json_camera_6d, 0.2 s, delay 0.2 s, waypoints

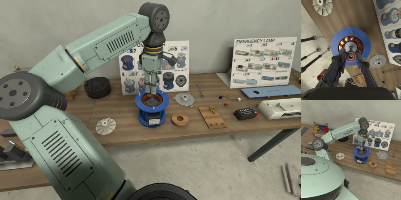R 9 -56 528, 0 73 68, 35 -64 68, 29. Base. Camera 514, 0 -73 -68
{"arm": {"position": [0.009, -0.056, 0.528], "rotation": [-0.935, -0.242, 0.258, 0.354, -0.639, 0.683], "gripper": 0.029}, "base": [0.000, 0.000, 0.000]}

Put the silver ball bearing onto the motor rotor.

{"arm": {"position": [0.009, -0.034, 0.549], "rotation": [-0.935, -0.244, 0.256, 0.354, -0.636, 0.686], "gripper": 0.020}, "base": [0.000, 0.000, 0.000]}
